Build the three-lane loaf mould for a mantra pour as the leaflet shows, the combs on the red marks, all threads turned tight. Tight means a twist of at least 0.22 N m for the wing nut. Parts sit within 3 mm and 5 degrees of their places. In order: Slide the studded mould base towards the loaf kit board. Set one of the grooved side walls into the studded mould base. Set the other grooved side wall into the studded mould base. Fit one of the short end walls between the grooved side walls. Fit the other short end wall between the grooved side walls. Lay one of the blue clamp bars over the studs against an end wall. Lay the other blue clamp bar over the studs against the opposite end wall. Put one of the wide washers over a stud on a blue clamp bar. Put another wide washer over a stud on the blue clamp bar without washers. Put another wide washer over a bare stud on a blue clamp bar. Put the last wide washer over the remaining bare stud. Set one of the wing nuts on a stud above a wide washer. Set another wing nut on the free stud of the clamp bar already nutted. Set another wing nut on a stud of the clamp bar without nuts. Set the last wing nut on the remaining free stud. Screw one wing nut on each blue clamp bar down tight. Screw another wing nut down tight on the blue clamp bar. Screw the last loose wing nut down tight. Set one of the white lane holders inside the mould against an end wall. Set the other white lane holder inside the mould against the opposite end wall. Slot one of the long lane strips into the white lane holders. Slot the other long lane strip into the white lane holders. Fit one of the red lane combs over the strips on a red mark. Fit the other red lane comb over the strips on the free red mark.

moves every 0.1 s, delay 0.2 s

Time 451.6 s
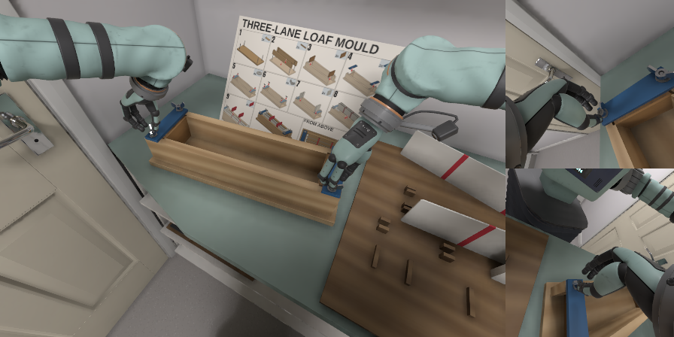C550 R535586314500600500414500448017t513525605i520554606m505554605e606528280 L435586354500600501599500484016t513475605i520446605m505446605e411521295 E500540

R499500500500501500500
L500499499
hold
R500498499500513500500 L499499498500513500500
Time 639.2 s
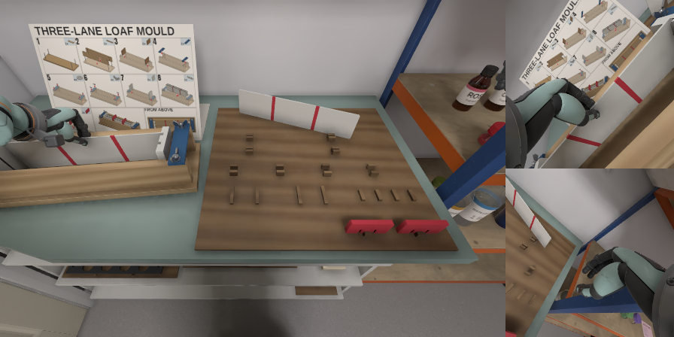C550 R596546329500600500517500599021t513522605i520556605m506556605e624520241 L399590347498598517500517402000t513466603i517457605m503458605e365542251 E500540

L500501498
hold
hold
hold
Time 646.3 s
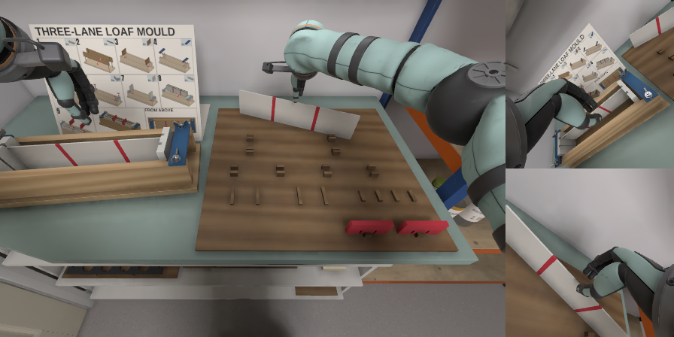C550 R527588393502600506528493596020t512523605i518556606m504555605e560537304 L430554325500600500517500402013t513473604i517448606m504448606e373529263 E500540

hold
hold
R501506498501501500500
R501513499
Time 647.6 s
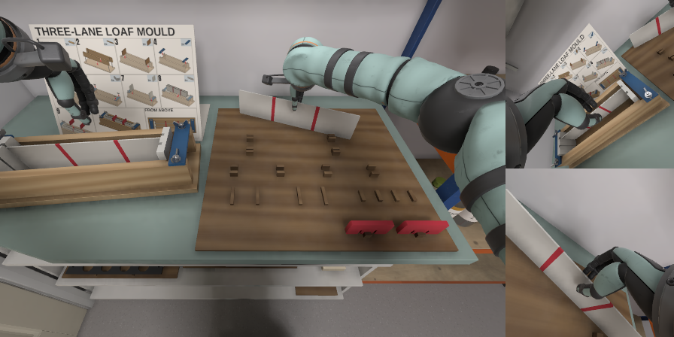C550 R527595393502600507529492595017t512524605i518554606m504554605e560541305 L430554325500600501517500402013t513473604i517448606m504448606e373529263 E500540

Rt500505500i500494500m500494500
Rt500505500i500494500m500494500
Rt500505500i500494500m500494500
Rt500506499
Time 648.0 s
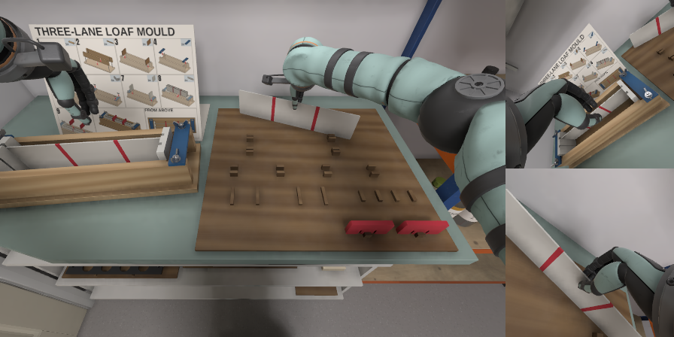C550 R527595393502600507529493595004t513531605i518547606m504547606e560541305 L430554325500600500517500402013t513473604i517448606m504448606e373529263 E500540

Rt502514494i499489495m500496497
Rt504528485i498481490m500492494
R501498498t506538475i497475484m501489492
R501494498t506537476
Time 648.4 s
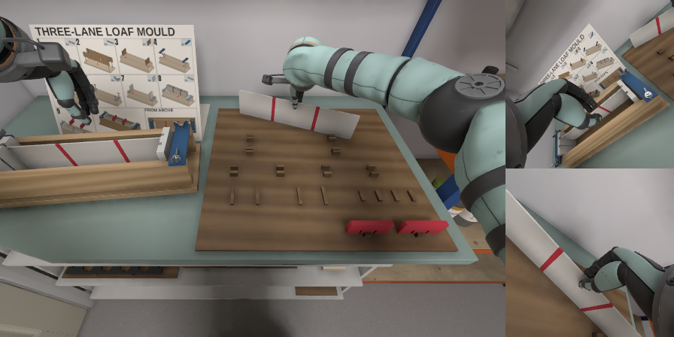C550 R527595393502600507529493595000t513532605i518543606m503543605e560541305 L430554325500600500517500402013t513473604i517448606m504448606e373529263 E500540

R501490498t506536477i497474485m502488493e497495500
R501488498
R501487498
R502485498
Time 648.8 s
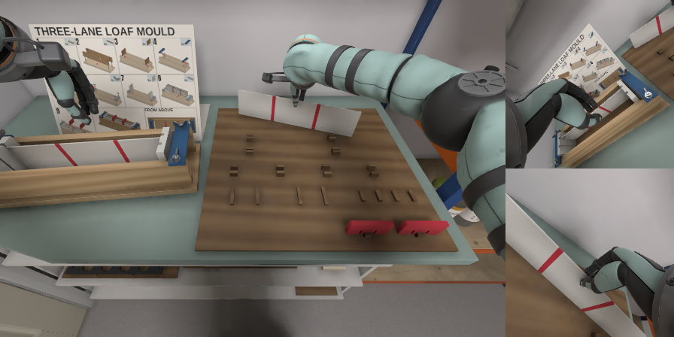C550 R527593393502600507529492595000t512534604i518543606m503544605e560538304 L430554325500600500517500402013t513473604i517448606m504448606e373529263 E500540

R502485498
R501490498
hold
hold
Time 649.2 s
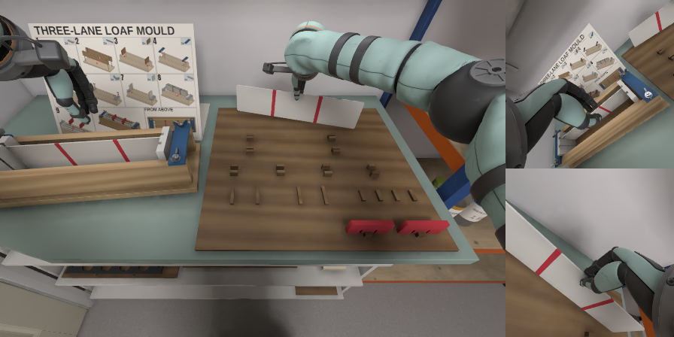C550 R527588393502600507529492595000t512534604i518543606m505544605e560536304 L430554325500600500517500402013t513473604i517448606m504448606e373528263 E500540

hold
R497490494500501500500
R493481489500502500500
R489472483501503499500
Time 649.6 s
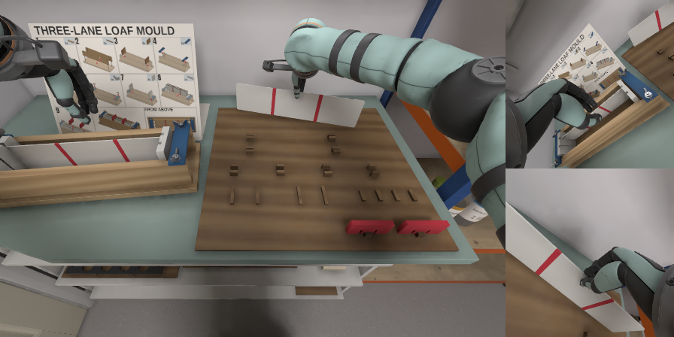C550 R526586392502600507530493595000t512534604i518543606m505544605e560535304 L430554325500600500517500402013t513473604i517448606m504448606e373528262 E500540

R485465479501503498500
R482459477501503498500e491472494
R480456476501504498500
R479455475501504498500
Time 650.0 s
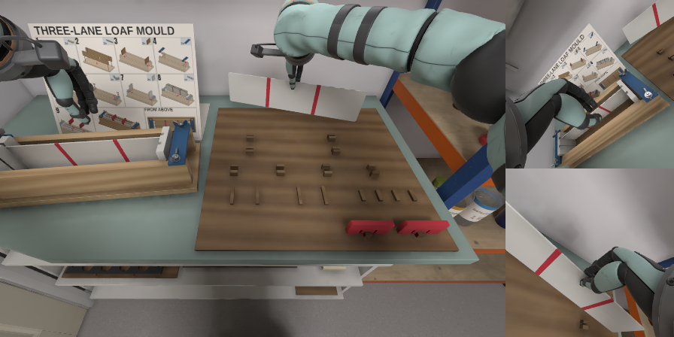C550 R520572384505599509534490594000t512534604i518543606m505544605e560524302 L430554325500600500517500402013t513473604i517448606m504448606e373528262 E500540

R479455474500504498500
R480455474500504498500
R480457475501504498500
R482461478501503498500
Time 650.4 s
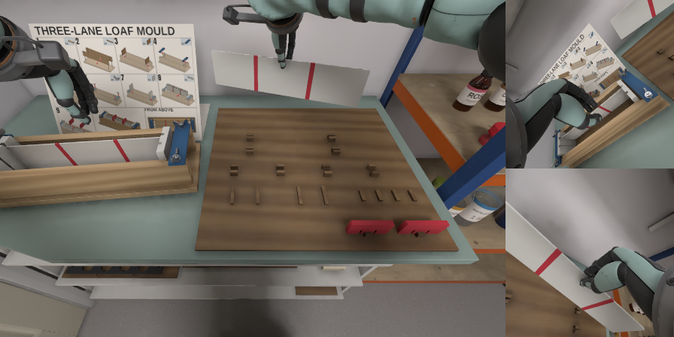C550 R511553374508599510539488591000t512534604i518543606m505544605e554512297 L430554325500600500517500402013t513473604i517448606m504448606e373529263 E500540

R486467482500503499500
R490476486500502499500
R494484490
R498491495500501500500
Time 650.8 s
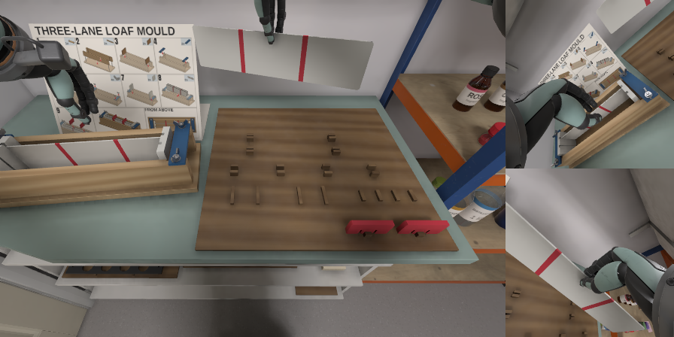C550 R504540367511599510543486589000t512534604i518543606m505544605e549506294 L431554325500600500517500402013t513473604i517448606m504448606e373529263 E500540

R500496498
hold
hold
B500500501
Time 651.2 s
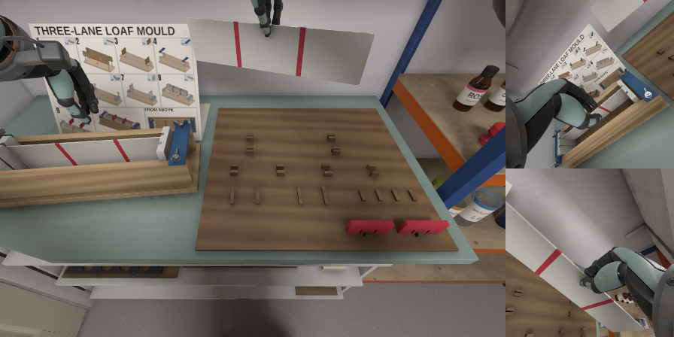C550 R503538366511599510543486589000t512534604i518543606m505544605e546504292 L431554325500600500517500402013t513473604i517448606m504448606e373529263 E500540

B500503508
R502498498 B499508520
B499513535
B498517548
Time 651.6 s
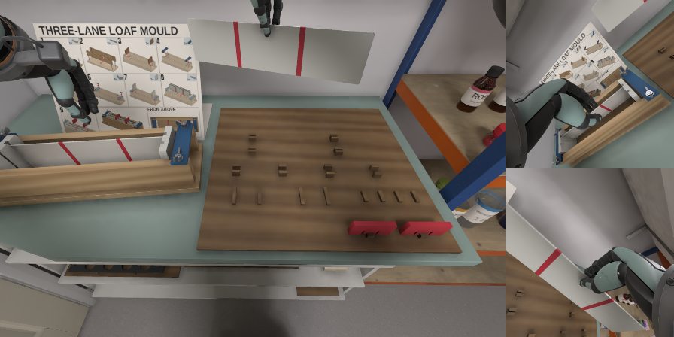C550 R503538365511599510543486589000t512534604i518543606m505544605e546504292 L430554325500600500517500402013t513473604i517448606m504448606e373529264 E500540

B497521558
B497524565
B497525570
B496525571
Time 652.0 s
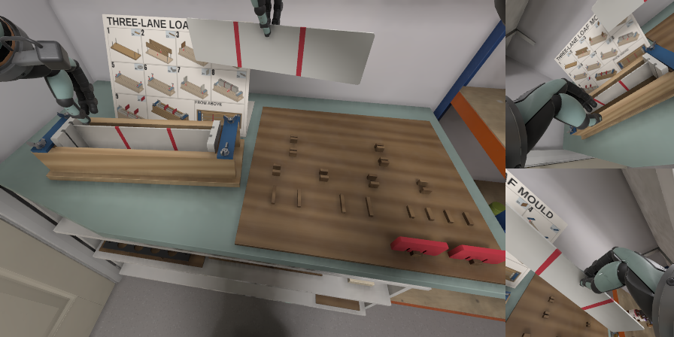C550 R503538365511599510543486589000t512534604i518543606m505544605e550504291 L430554324500600500518500402013t513473604i517448606m504448606e375528265 E500540

B496525569
B496523564
B497520556
B498516544
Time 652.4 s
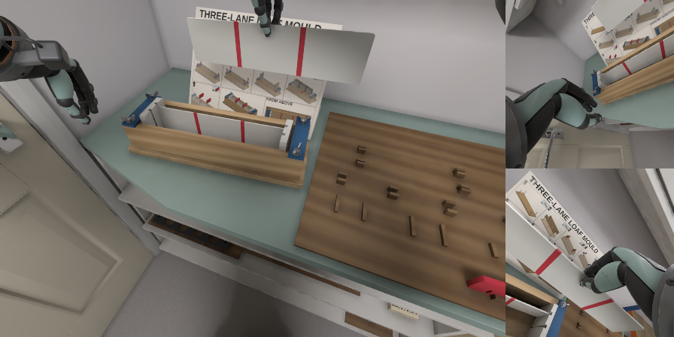C550 R503537365512599510543486589000t512534604i518543606m505544605e547504292 L431554324500600500517500402013t513473604i517448606m504448606e373528262 E500540

B499511531
B499506517
hold
hold
